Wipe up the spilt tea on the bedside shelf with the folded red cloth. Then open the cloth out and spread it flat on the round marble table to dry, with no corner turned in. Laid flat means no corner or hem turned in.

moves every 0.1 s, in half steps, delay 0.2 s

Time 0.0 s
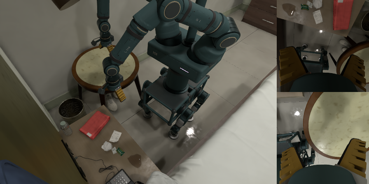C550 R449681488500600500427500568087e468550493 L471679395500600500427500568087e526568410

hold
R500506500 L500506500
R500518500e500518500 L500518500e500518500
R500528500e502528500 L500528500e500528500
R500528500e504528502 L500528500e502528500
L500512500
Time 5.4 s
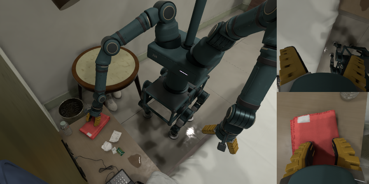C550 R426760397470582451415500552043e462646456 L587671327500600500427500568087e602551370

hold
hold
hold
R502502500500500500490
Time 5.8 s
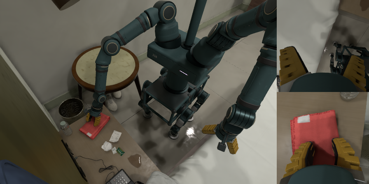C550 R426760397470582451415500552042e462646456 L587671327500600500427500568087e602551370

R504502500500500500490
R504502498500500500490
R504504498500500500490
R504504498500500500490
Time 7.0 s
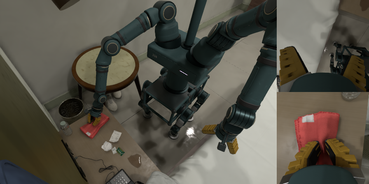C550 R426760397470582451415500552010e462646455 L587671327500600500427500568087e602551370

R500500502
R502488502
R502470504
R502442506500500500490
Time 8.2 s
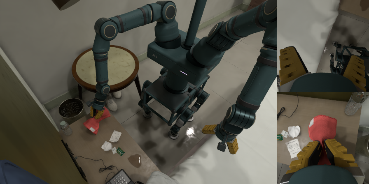C550 R438733392472582451413500550005e461615447 L587671327500600500427500568087e602551370

R587486437502492500500
R591484434504492498500
R591484436504492498500
R587488435504492500500
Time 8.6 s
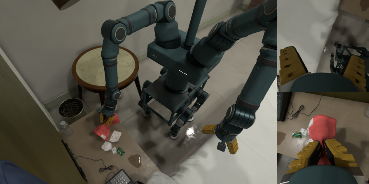C550 R457730379475584451411500545005e472610433 L587671327500600500427500568087e602551370

R589496435504492500500
R587504435502492500500
R587510435502492498500
R587512433504492498500
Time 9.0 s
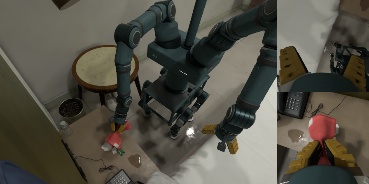C550 R475728365478585452408499540005e489607420 L587671327500600500427500568087e602551370

R585512433504492500500
R587514433502492500500
R585514435502494500500
R585514437502494498500
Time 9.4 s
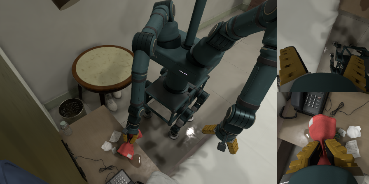C550 R494731351482586453406499535005e507612411 L587671327500600500427500568087e602551370

R576512444502492498500
R557510455
R534506471502496500500
R517502487
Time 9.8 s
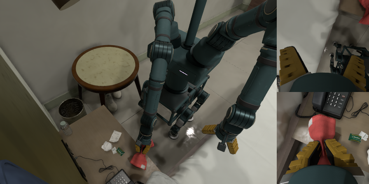C550 R510734339485587454405500530005e527619406 L587671327500600500427500568087e602551370

hold
hold
hold
R500500500
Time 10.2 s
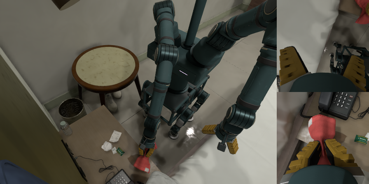C550 R514734336486588454404500530005e533623406 L587671327500600500427500568087e602551370

hold
hold
hold
hold
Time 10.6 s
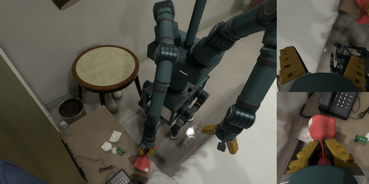C550 R514734336486588454404500530005e533623406 L587671327500600500427500568087e602551370

hold
hold
hold
hold
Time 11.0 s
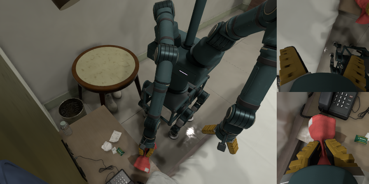C550 R514734336486588454404500530005e533623406 L587671327500600500427500568087e602551370

hold
hold
hold
hold
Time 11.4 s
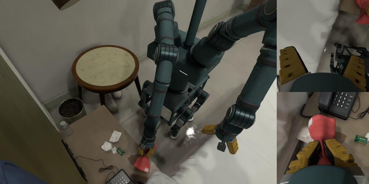C550 R514734336486588454404500530005e533623406 L587671327500600500427500568087e602551370

hold
hold
R500516500
R500534500
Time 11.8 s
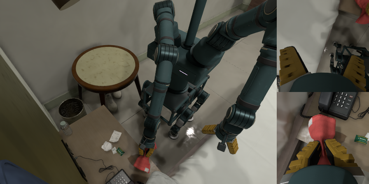C550 R514734336486588454404500530005e533623406 L587671327500600500427500568087e602551370

R496558502
R488570503e481576516
R475578510e468586521
R463574511e458584525
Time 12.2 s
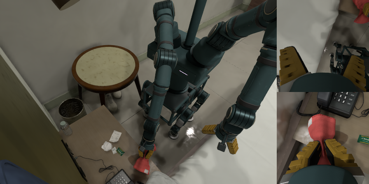C550 R513743336486588454404500530005e533630407 L587671327500600500427500568087e602551370

R463568515e460578529
R471550510e468564527
R481534508e472544522
R481524508e469530519
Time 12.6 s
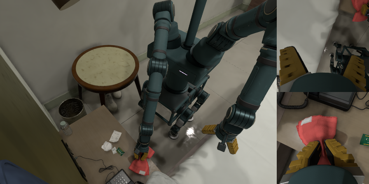C550 R507756338486588454404500530005e526646412 L587671327500600500427500568087e602551371

R475512508e473514512
R473508510e477508510
R471508512e479504508
R471508512500500502500e480502506
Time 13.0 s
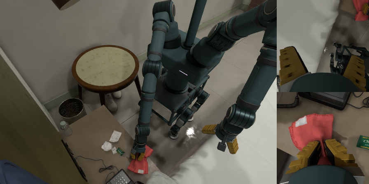C550 R502759339486587453405501530005e520652415 L587671327500600500427500568087e602551371

R471508516e482498503
R475506518e486494501
R482508520e494492500
R488508521
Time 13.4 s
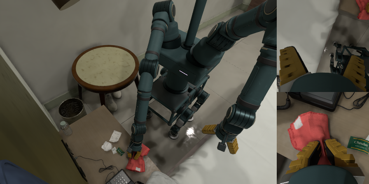C550 R497760341486587453405501530005e516652416 L587671327500600500427500568087e602551370

R502508520
R512508519
R522508518
R528508518
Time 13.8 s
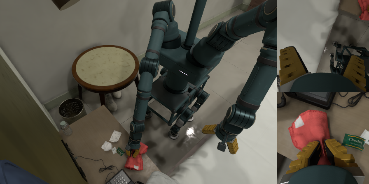C550 R496760344486587453405501530005e516649415 L587671327500600500427500568087e602551370

R529506512
R527506506
R526506496
R525506490
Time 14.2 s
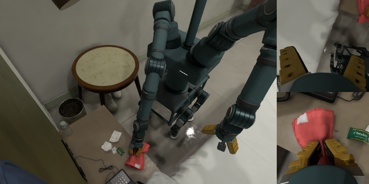C550 R500760346485587453405500530005e523646412 L587671327500600500427500568087e602551370

R527506484
R523506482
R518506480
R511506483
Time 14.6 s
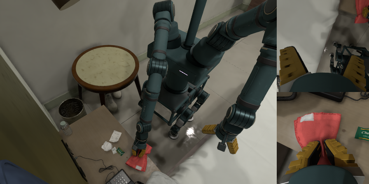C550 R505760344485587453405500530005e525647412 L587671327500600500427500568087e602551370

R499506484
R487506487
R477506494
R472506502
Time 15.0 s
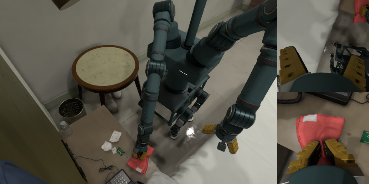C550 R506760340485587454405500530005e524650414 L587671327500600500427500568087e602551370

R471506508
R471506512
R473506514
R473508518
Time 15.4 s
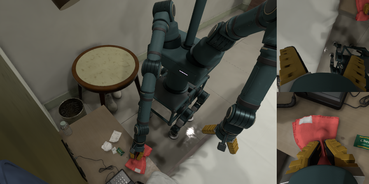C550 R501760340486587453405500530005e519652415 L587671327500600500427500568087e602551370

R474508522
R476506524
R478506524
R480506524
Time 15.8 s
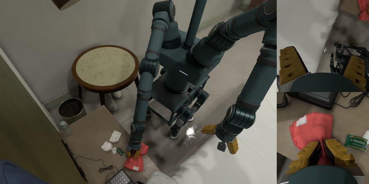C550 R496760343486587453405501530005e516650415 L587671327500600500427500568087e602551370

R484508519
R489508513
hold
R497506508
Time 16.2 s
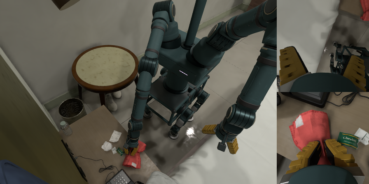C550 R492760346486587453405501530005e514648415 L587671327500600500427500568087e602551370

hold
hold
hold
R502494504
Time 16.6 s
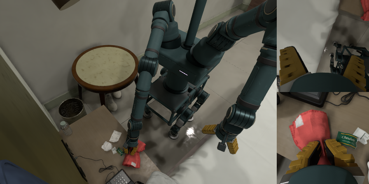C550 R492760347486587453405501530005e514647415 L587671327500600500427500568087e602551370

R508476501
R512448499
R510420497
R502406504
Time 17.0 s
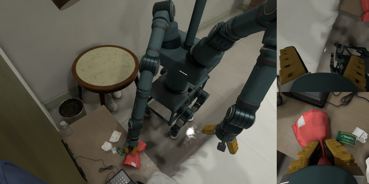C550 R493756347486587453405500530005e516644413 L587671327500600500427500568087e602551370

R489408517
R477418538
R469432559
R464444577
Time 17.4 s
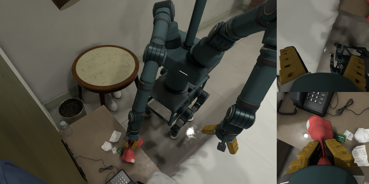C550 R492738349485587453405500530005e520624408 L587671327500600500427500568087e602551370

R463456585
R461460585
R464464577
R473472560
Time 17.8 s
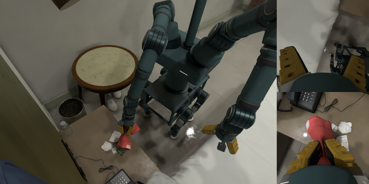C550 R485726366485587453405500530005e518607408 L587671327500600500427500568087e602551370

R483482537
R491492517
R496498506
hold
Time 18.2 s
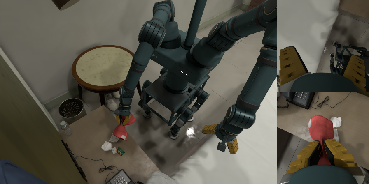C550 R480721377485587453405500530005e515600410 L587671327500600500427500568087e602551370

hold
hold
hold
hold
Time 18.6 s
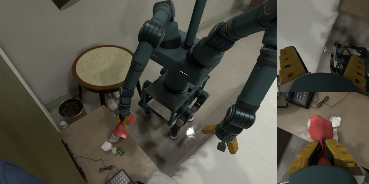C550 R480721377485587454405500530005e514599410 L587671327500600500427500568087e602551370

hold
hold
hold
hold
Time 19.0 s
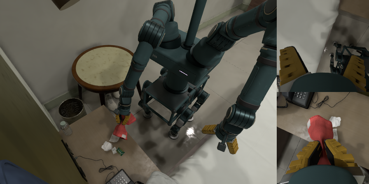C550 R480721377485587454405500530005e514599410 L587671327500600500427500568087e602551370

hold
hold
hold
hold
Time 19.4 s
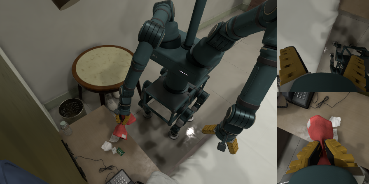C550 R480721377485587454405500530005e514599410 L587671327500600500427500568087e602551370

hold
hold
hold
R497498516
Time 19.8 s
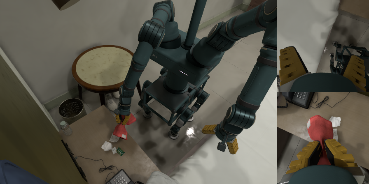C550 R480721377485587454405500530005e514599410 L587671327500600500427500568087e602551370

R495496537
R489490565498498500500
R485488587496498500500e490490505
R482486604e486496505
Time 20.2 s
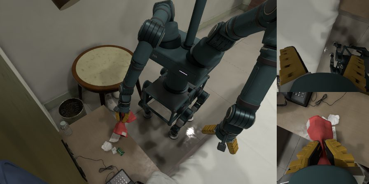C550 R479720382485587453404500530005e514599410 L587671327500600500427500568087e602551370

R483486612496500500500
R481486612496498502500
R481486616496498502500
R483484612496498500500e455512514
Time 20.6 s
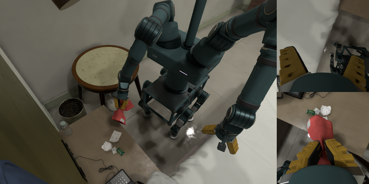C550 R475717404485586451404500529005e511597411 L587671327500600500427500568087e602551371

R483486610496500500500e451522516
R481486614e442526523
R481486614496498500500e430526530
R481486612496498500500e430536534
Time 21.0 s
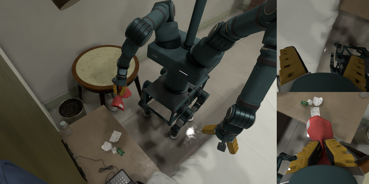C550 R471714428485584448404500529005e501600414 L587671327500600500427500568087e602551370

R481486612496498502500
R479488612
R477492612496498500500e420544557
R469502609e425556562
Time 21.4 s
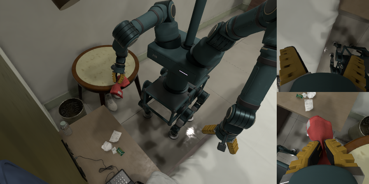C550 R467711451484583446404500527005e487606421 L587671327500600500427500568087e602551370

R462512605e429556568
R456522604e434558574
R452526600e440554577
R451532588e452552572
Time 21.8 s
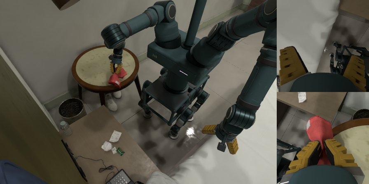C550 R460712474485582445404500527005e471617434 L587671327500600500427500568087e602551370

R450534574e461544567
R446544554e472542556
R445550535e482538546
R443552521e489536535
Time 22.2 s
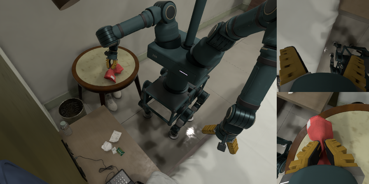C550 R450719492485582444404501527005e460628450 L587671327500600500427500568087e602551370

R447554516e493538533
R457548512
R471538508
R482526505
